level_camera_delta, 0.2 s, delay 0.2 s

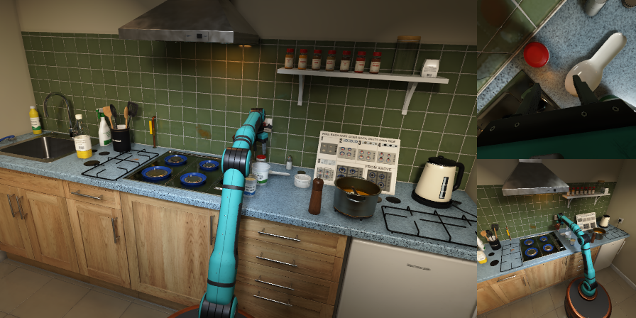R 147 600 1728, 12 99 12, 69 0 -72, 62. Base. Camera 720, 1 36 93, 100 -3 0

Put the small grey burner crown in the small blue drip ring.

R500500500 B545429500
